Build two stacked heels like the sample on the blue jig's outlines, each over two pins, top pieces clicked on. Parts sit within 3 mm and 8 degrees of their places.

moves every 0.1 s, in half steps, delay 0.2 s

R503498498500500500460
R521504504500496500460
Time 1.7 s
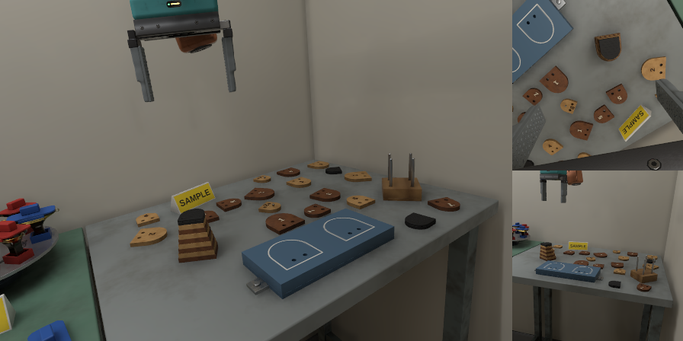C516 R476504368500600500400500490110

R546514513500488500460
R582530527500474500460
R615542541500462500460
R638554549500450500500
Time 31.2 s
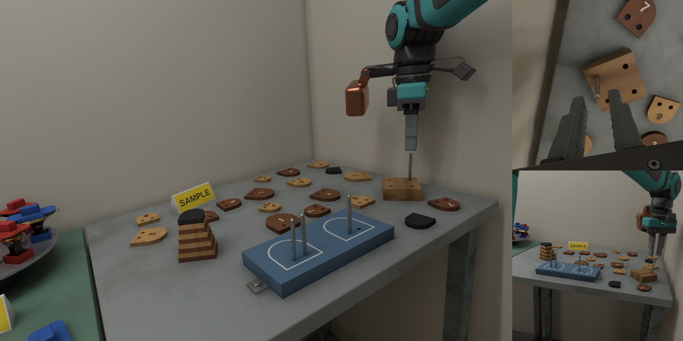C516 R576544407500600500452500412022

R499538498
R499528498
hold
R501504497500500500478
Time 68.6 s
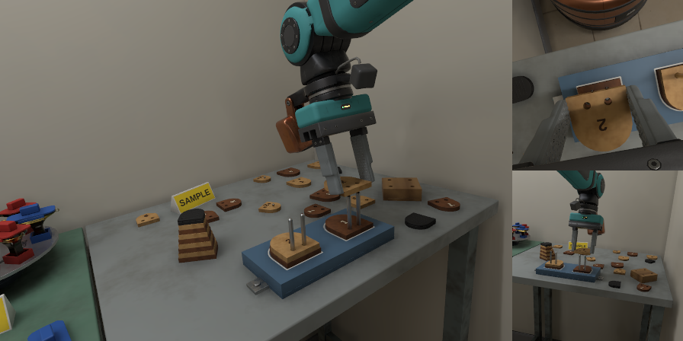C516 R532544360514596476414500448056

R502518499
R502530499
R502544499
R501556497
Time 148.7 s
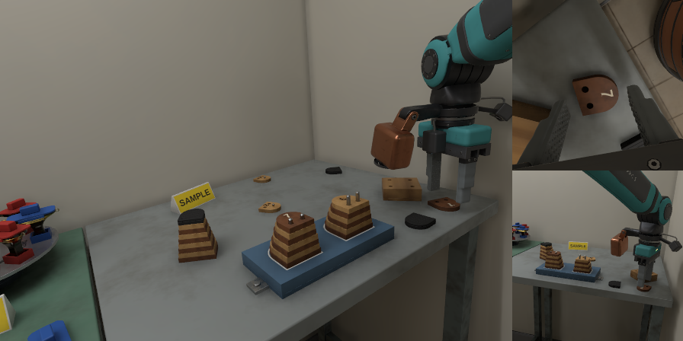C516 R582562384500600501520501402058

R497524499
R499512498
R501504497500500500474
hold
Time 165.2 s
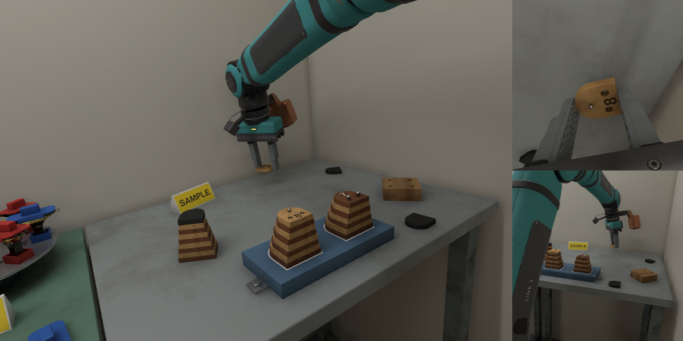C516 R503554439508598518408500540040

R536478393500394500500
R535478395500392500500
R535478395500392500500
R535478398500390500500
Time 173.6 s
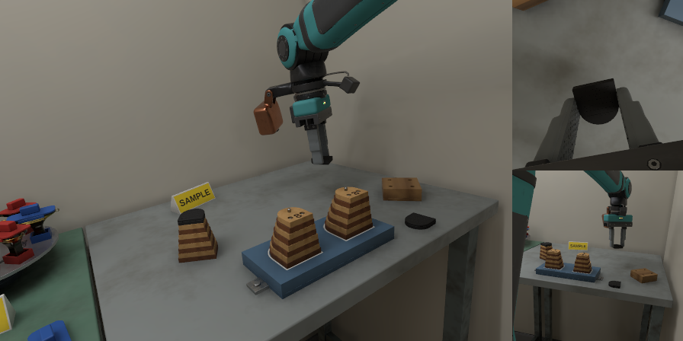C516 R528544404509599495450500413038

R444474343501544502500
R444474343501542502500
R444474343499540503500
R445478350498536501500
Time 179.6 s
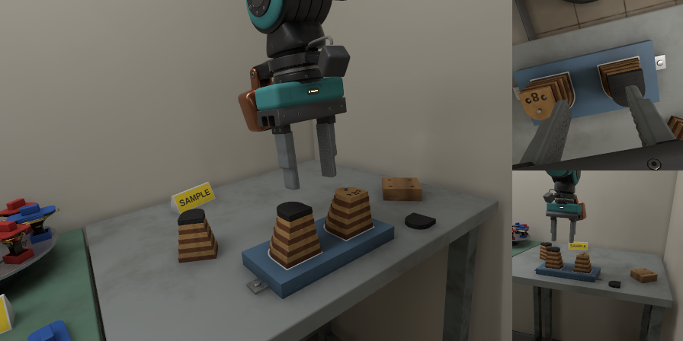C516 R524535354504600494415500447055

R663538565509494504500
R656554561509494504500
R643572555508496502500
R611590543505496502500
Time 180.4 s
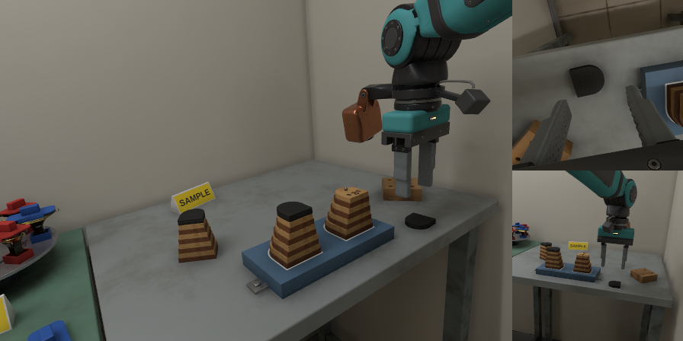C516 R561555370499600500418499443055

hold
hold
hold
hold
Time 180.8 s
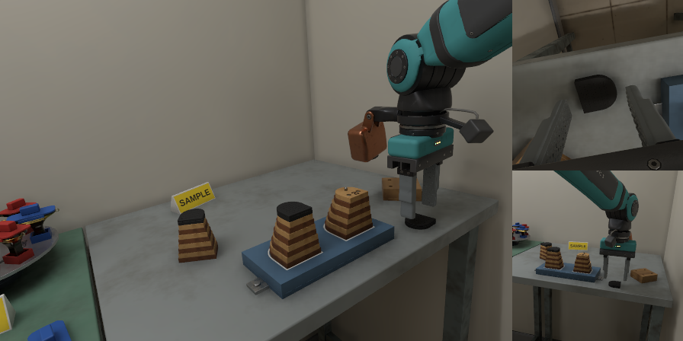C516 R562561370500600500418500443055

R500516500
R498530501
R498534501
R500526500
hold
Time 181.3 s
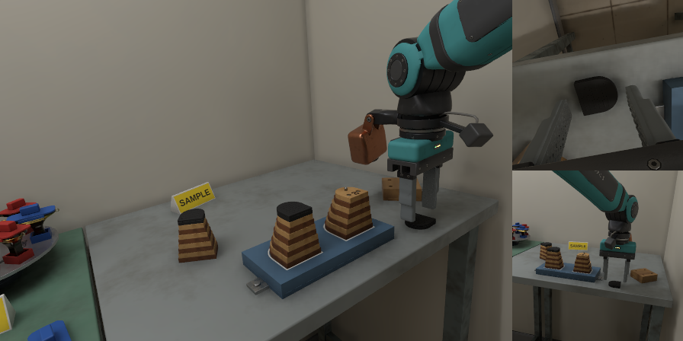C516 R562564371500600500418500443055

R501504497500500500474
hold
hold
hold
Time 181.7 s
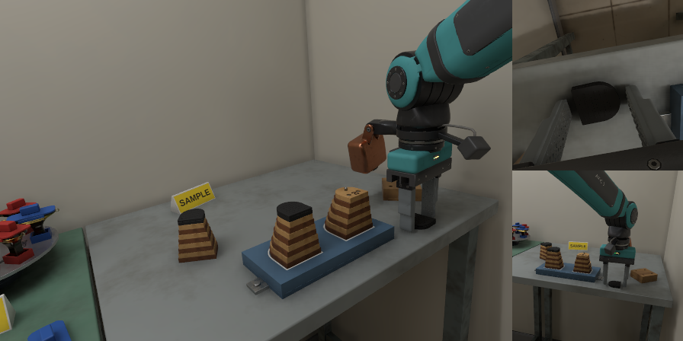C516 R562566371500600500418500443040

R499494498
R496470497500502500500
R490440494500510500500
R474412490500532500500
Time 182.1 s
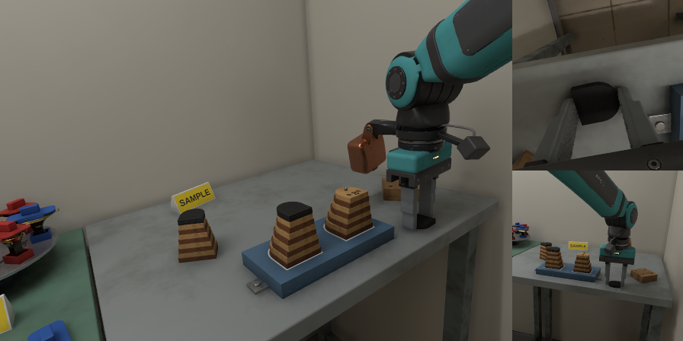C516 R561564371500600500417500444040

R455396486501558502500
R443404484501580502500
R436418483500594500500
R436438481500602500500
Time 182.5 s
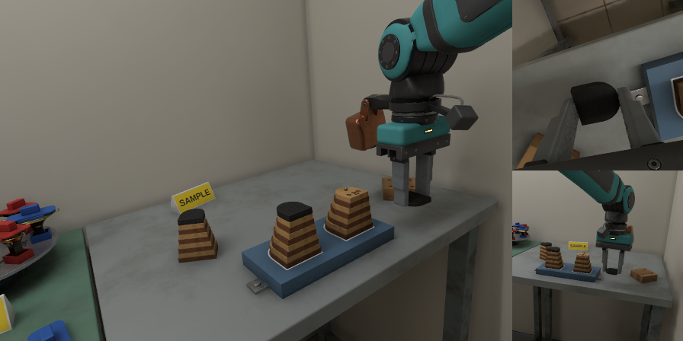C516 R556551369500600500406500466040

R437450482498606501500
R439456481500608500500
R439458481498608501500
R437464482500606500500
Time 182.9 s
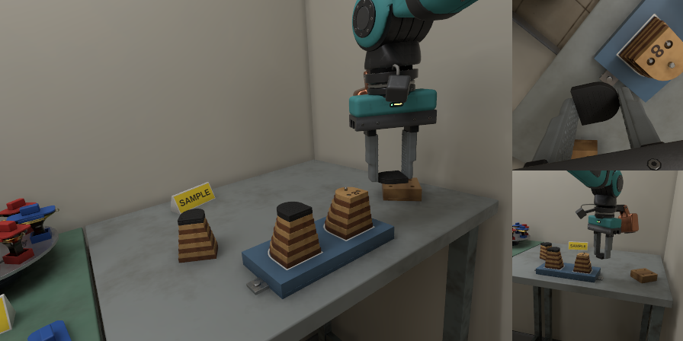C516 R545541366500600500404500529040

R437470482501602502500
R437486482501590502500
R445504483498576501500
R459520489498550501500
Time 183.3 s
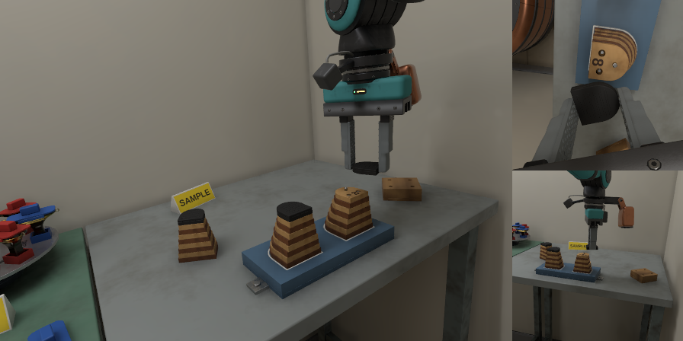C516 R536537364500600501430500571040

R477530492498528501500
R491524496500512500500
R498514497
hold
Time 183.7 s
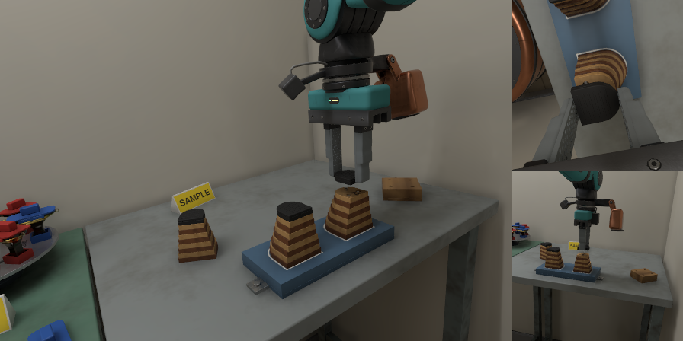C516 R531541362500600500447500585040

hold
hold
R502502499
R503506498
R503508498
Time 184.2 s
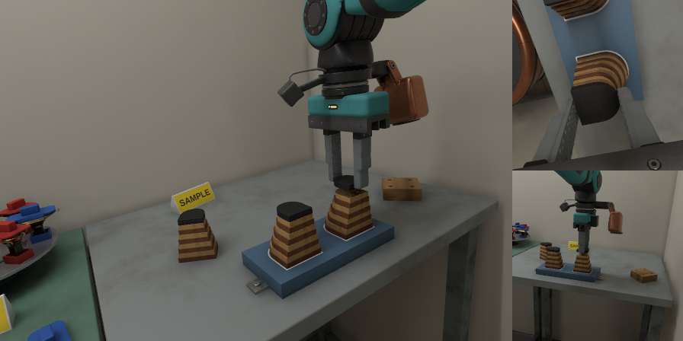C516 R531542362500600500448500585040

R503508498
R502506499
R502506499
hold
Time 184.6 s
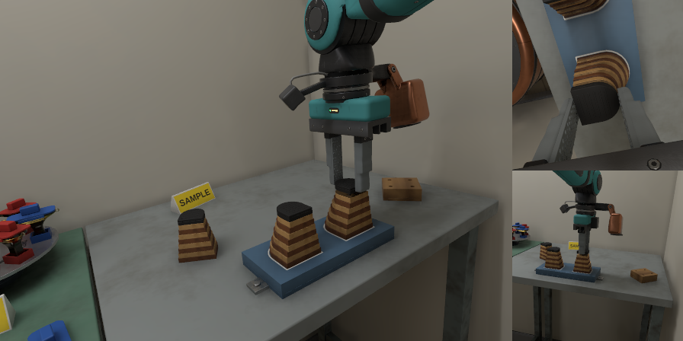C516 R531544362500600500448500585040

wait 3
R501506497
R499512498
R499518498
R499522498
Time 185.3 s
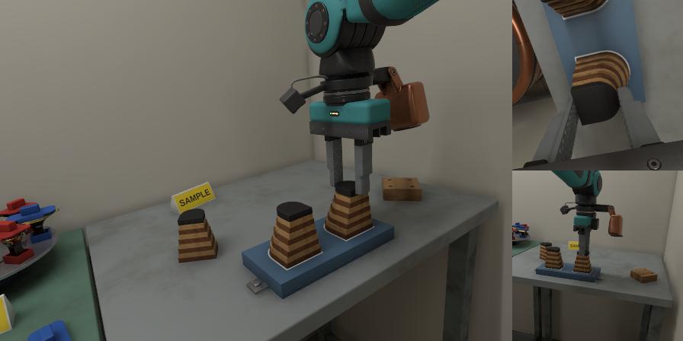C516 R531545362500600500448500585040

hold
hold
R501514497
R501508497
R501504497
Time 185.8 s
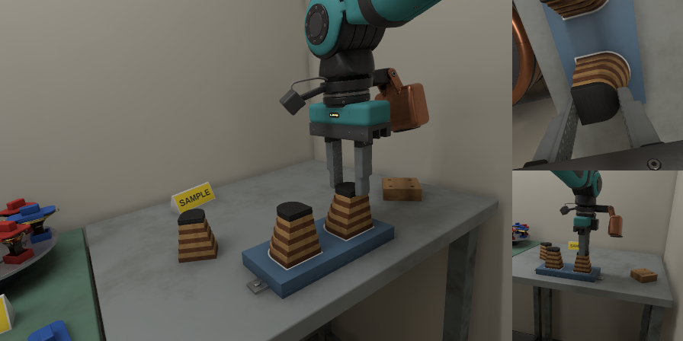C516 R531545362500600500448500585040

R501502497
hold
hold
R501496497
R501492497
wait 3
R500496500
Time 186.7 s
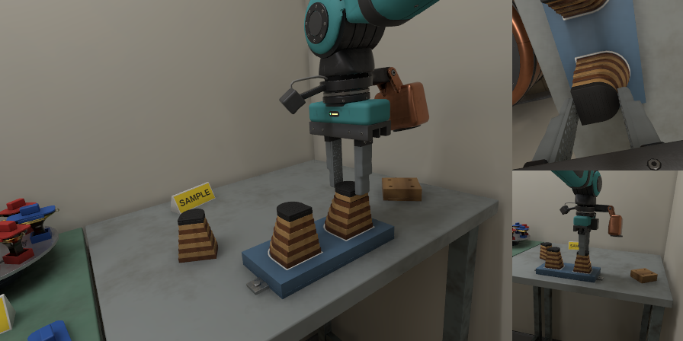C516 R531544362500600500448500585040

hold
hold
hold
R501500497
R501504497
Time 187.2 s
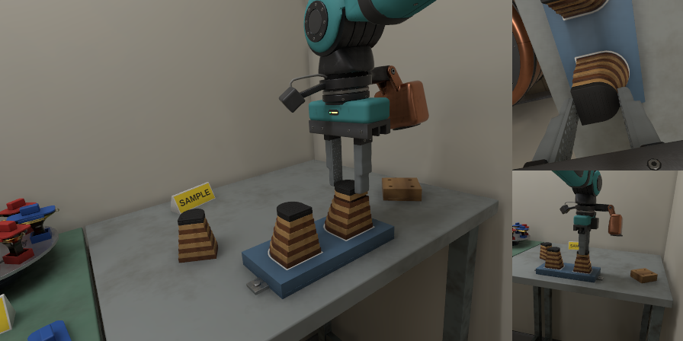C516 R531544362500600500448500585040

hold
R501502497
hold
R501498497500500500519
hold
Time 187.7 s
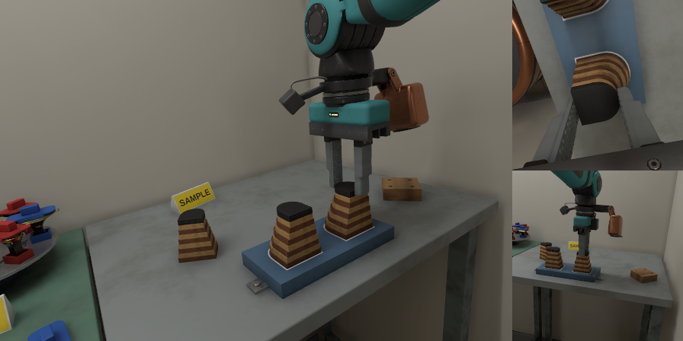C516 R531545362500600500448500585040

hold
hold
R502496499
R502482499
R502462499
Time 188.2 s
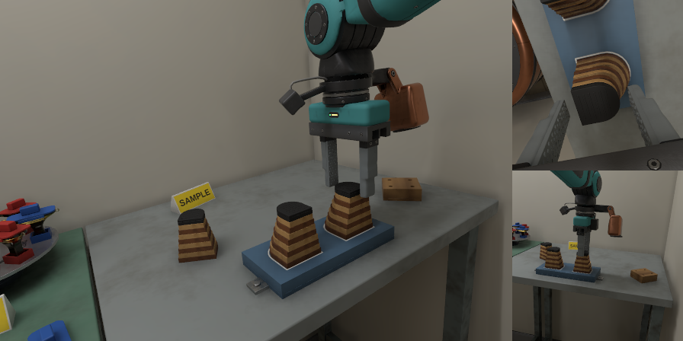C516 R531545362500600500448500585059

R501436497
R501416497
R501410497
R502416499
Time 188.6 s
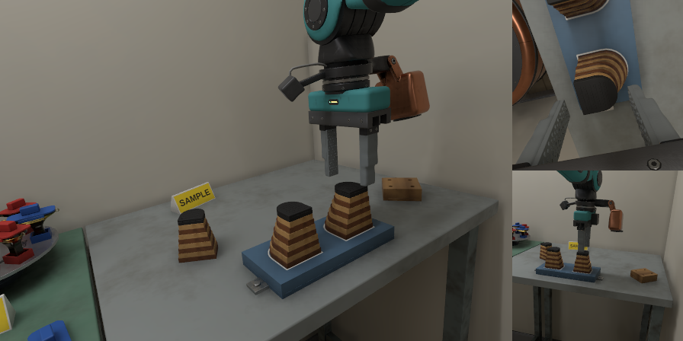C516 R531537362500600500448500585059

R502432499
R502450499
R501470497
hold
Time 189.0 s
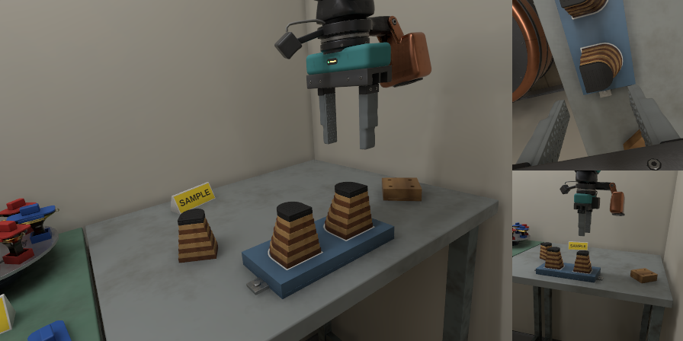C516 R531525362500600500448500585059

hold
hold
hold
hold
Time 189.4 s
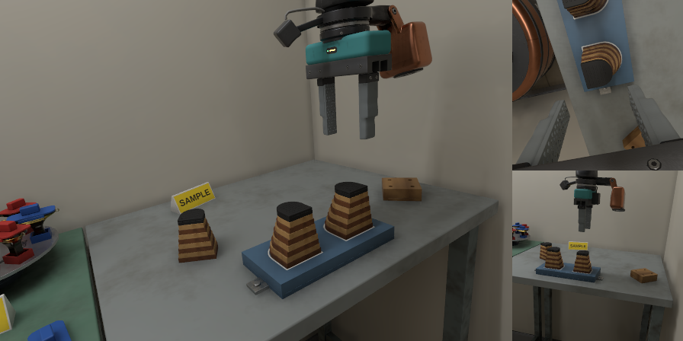C516 R531524362500600500448500585059

hold
hold
hold
hold
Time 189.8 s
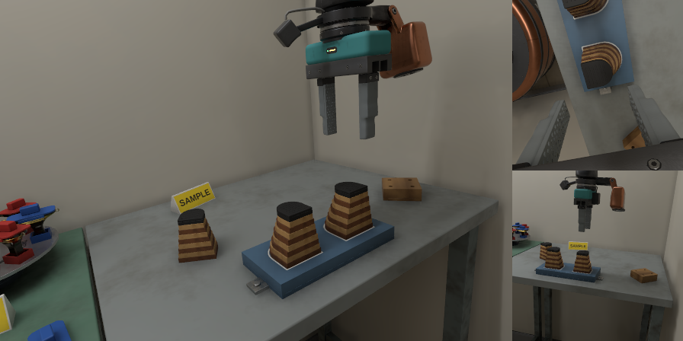C516 R531524362500600500448500585059

hold
hold
hold
hold
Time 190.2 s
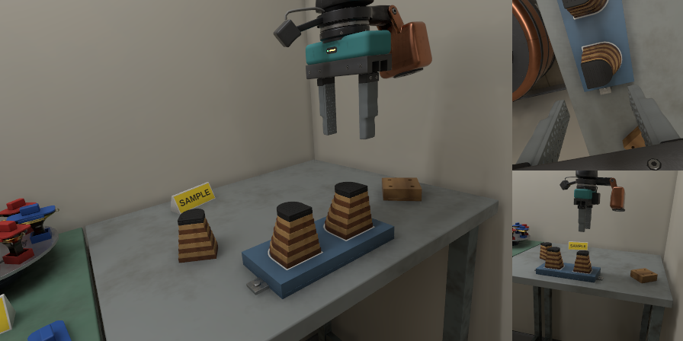C516 R531524362500600500448500585059

done
